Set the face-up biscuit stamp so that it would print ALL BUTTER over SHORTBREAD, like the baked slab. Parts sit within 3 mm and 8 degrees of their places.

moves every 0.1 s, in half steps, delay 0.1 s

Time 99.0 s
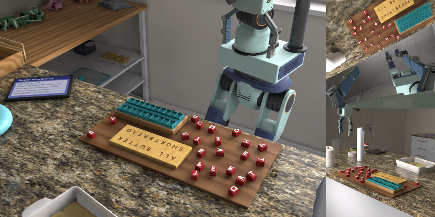C533 R557618503500600500427500568138e571537590

hold
B505499500
B516496500
B527494500
B530494500
B521496500
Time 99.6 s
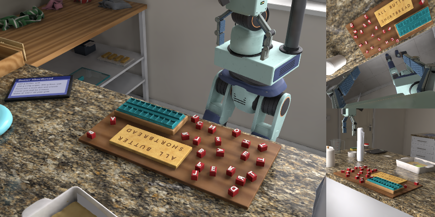C533 R551618499500600500427500568138e566537586

hold
hold
hold
hold
hold
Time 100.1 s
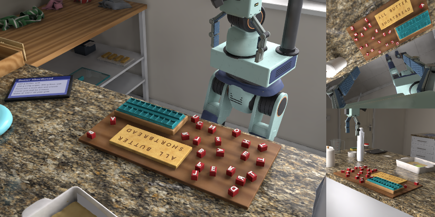C533 R548618497500600500427500568138e561537583

hold
R490506502500502500460
R475516504500506500460
R450530512500510500460
R429544514500516500460
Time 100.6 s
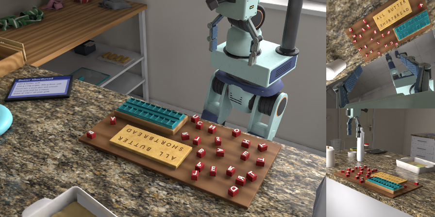C533 R544620498500600500429500570119e561537583

R409554519500520500460
R399560521500522500460
R395564522500522500460
R395562522499522502465
R395562522499522502500
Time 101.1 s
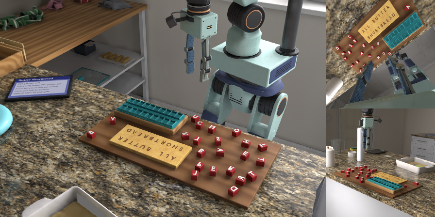C533 R518636503501600500443500582047e551539581

R395564522500524503500
R394564521500524503500
R394562521499522502500e430532489
R395562522499522502500e429536490
R395564522499524502500e433540489
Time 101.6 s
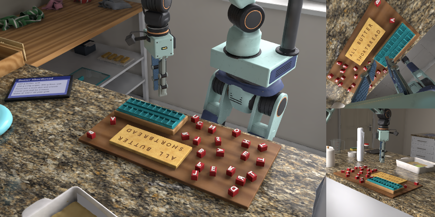C533 R490653509501600500463500593034e534546577

R398562519500522503500e435544486
R396562521500522503500
R398562522499522502500
R405560520499520502500
R423556515500516503500
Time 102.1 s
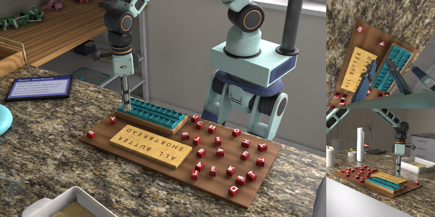C533 R462671516501600500483500599034e515559574

R444548509500512503500
R468532503500508503500
R486518501
R497508500
hold
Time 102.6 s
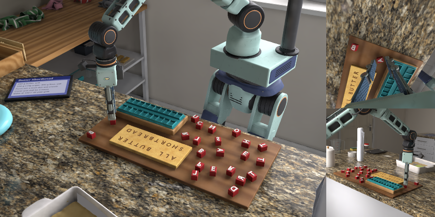C533 R451680518500600500491500600034e506569571

hold
hold
R500510497500502500500
R501520496
R501522496
R501516498
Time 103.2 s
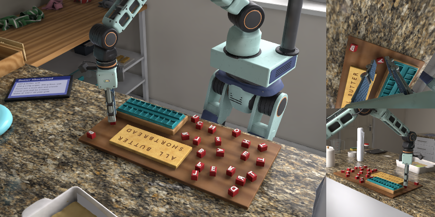C533 R451683517500600500492500600034e506570571

R500508500
hold
hold
R500500500500500500484
hold
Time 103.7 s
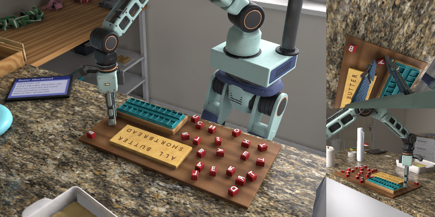C533 R451685517500600500492500600034e505571570

hold
hold
R500496500
R502476501500504500500
R505450507500510500500
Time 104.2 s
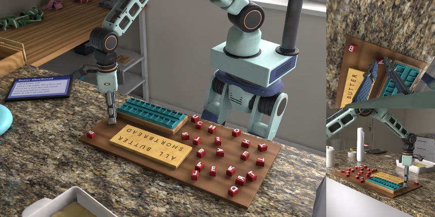C533 R451684517500600500492500600023e505571570

R513430522498526499500
R519426536498544499500
R526456549500560500500e540452527
R529492555501568498500e534464522
R524516542501552498500e521480513
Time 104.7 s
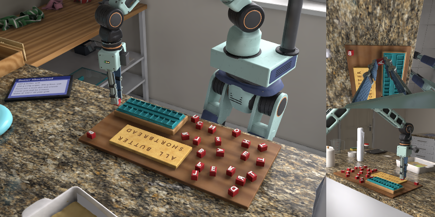C533 R456670526499600500530500595023e514559575

R516518527501534498500e510490504
R507512514500516500500
hold
R500500500
hold
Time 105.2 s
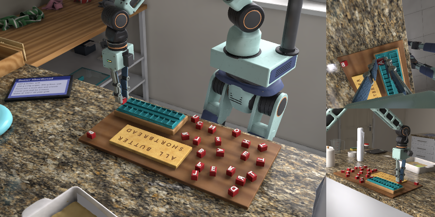C533 R458673531500600500550500586023e517556577

R501502498
R502510501
R502520501
R502524501
R500522500
R500516500
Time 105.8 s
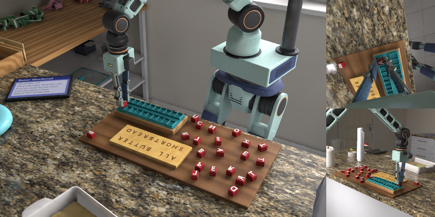C533 R459677531500600500550500586023e516557577

R500512500
hold
R501502498
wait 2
R501500498500500500510
R501500498500500500506
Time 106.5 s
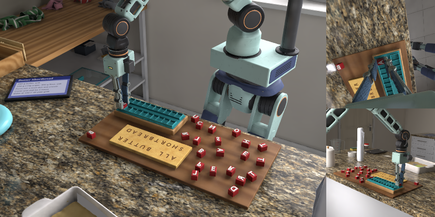C533 R459679531500600500550500586023e515558576

hold
R499500502
R499488502
R500466500
R505450494500496500500
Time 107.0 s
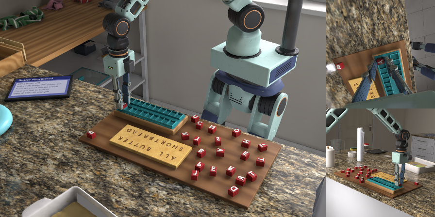C533 R459678531500600500550500586030e516558576

R512446484500490500500
R527458463501476498500
R544480438501460498500
R559498418500446500500
R570502402500436500500e504508471
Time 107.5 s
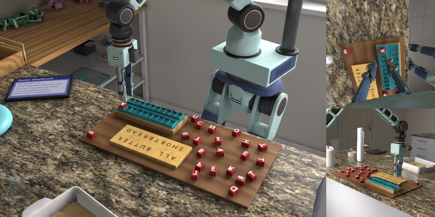C533 R465667523500600500534500594030e521554575

R577500395500430500500e499514465
R578500393500428500500e500518457
R580500392500428500500e500522452
R580502394500430500500
R578506390498428499500
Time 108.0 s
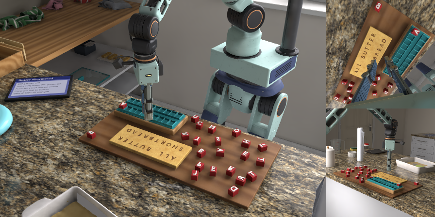C533 R485667495500600501470499595030e522558564

R577512392498428499500
R577524395500430500500
R578534393500430500500
R577540397498434499500
R565542411498440499500e508566433
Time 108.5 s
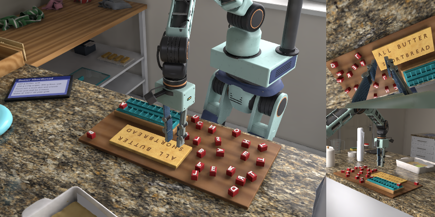C533 R506672465500600501416499555030e522570545

R551536430497452500500e509556447
R531528456497470500500e509538465
R518516476497484500500e506520481
R505506491
hold
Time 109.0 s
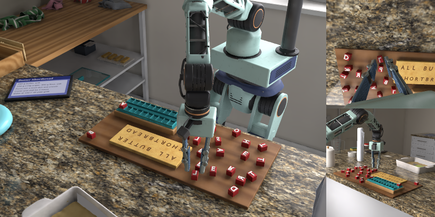C533 R518680449500600501402500520030e525584532

hold
hold
R499512502
R499522502
R499522502
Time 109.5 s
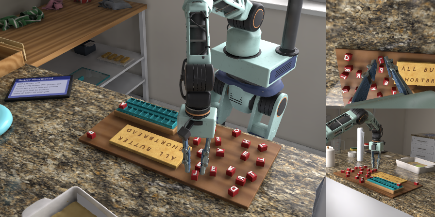C533 R518681449500600500402500519030e525584532

R500516500
R500510500
hold
hold
hold
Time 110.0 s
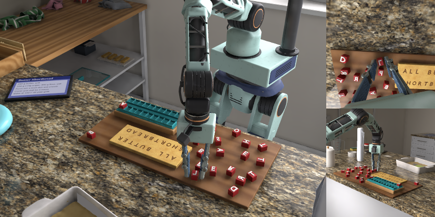C533 R518685449500600500402500520029e524585531

R501498498500502500482
hold
R500500500500500500500
hold
hold
hold
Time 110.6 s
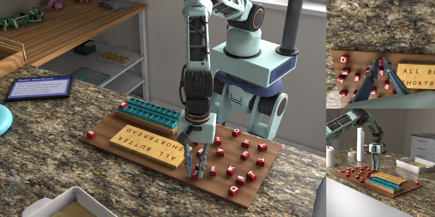C533 R518685449500600500402500520017e524585531

R498490506500506500500
R492474512500514500500
R483452525500532500500
R471436541500554500500
R463432558501574498500
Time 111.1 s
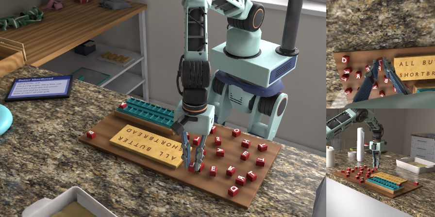C533 R516678453500600499407500537017e525580534

R456444568501588498500e499440555
R452466572501594498500
R451486574501596498500
R451498574502596501500
R451500574502596501500
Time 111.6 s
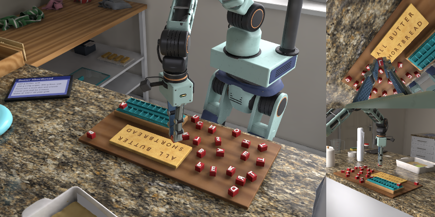C533 R503667472500600499467501594017e525564549

R451500574500596500500
R451500574500596500500
R451500574500596500500e506478532
R452500572501596498500e503482530
R451500574501598498500e506482524
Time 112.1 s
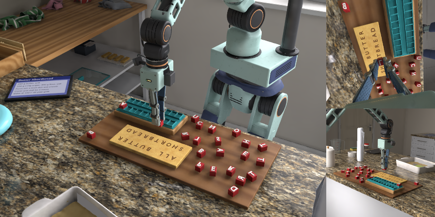C533 R490668492500600499554501584017e529556558

R452500572502596501500e508484521
R451500574502596501500
R451498574502596501500
R452502572500594500500
R455508569500590500500
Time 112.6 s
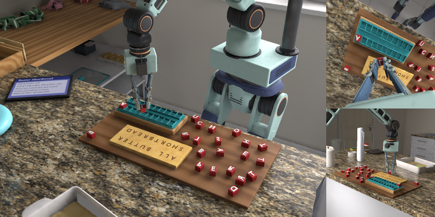C533 R477668512500600500600500509017e531552564

R460516563502582501500
R469522547502564501500
R479522530502542501500
R490516515500520500500
R498510506500508500500
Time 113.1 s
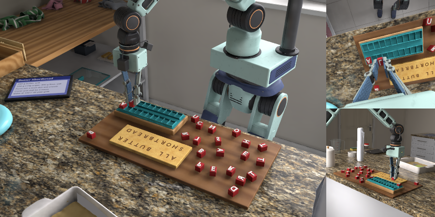C533 R468672525500600500587500451017e529552565

hold
hold
hold
R500510500500498500500
R502522501
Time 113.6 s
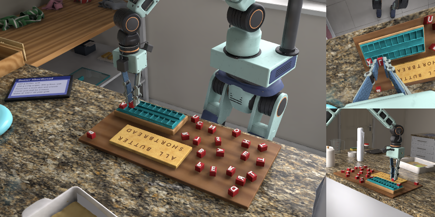C533 R468673526500600500586500450017e529553565

R502526501
R500522500
R500514500
R500512500
R500508500
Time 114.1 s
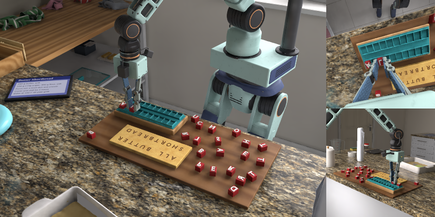C533 R469679526500600500587500450017e527555563

hold
hold
R500500500
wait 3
R500500500500500500517
hold
hold
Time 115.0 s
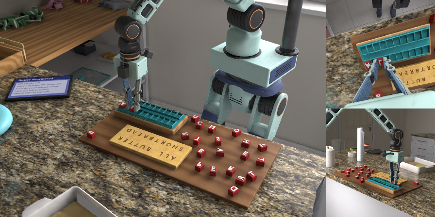C533 R468679526500600500587500450022e527555563

hold
R500496500
R500482500
R501470498
R504466498500496500500
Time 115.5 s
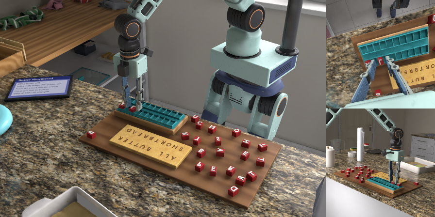C533 R469677526500600500587500450035e527554564

R514470491500488500500
R533484478500472500500
R556496461500452500500
R581500444500430500500
R598500431500416500500
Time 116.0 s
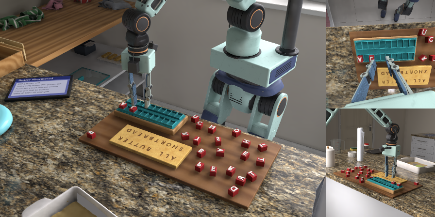C533 R478672520500600500597500476035e532551565

R607500427501410498500
R607504427501408498500
R610512424500406500500e513502482
R605522430500412500500
R595530434500420497500
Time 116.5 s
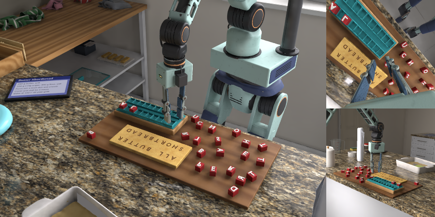C533 R507673499499600500581501559035e539549561

R576534447500436497500
R550528464498456499500
R530520481498474499500
R511510494
hold
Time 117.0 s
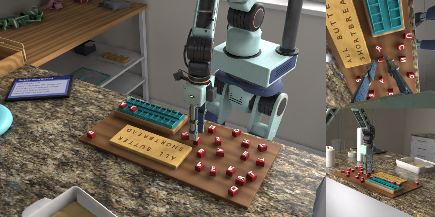C533 R522680489500600500547500588035e539553553

hold
R499510502500500500500
R499520502500498500500
R499522502
R499516502
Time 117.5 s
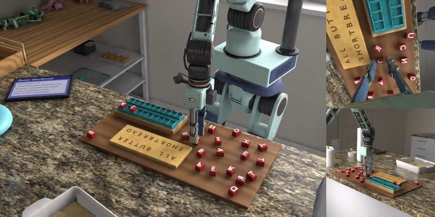C533 R522683489500600500546500589035e539554552

R500508500
hold
hold
hold
R500500500500500500483
hold
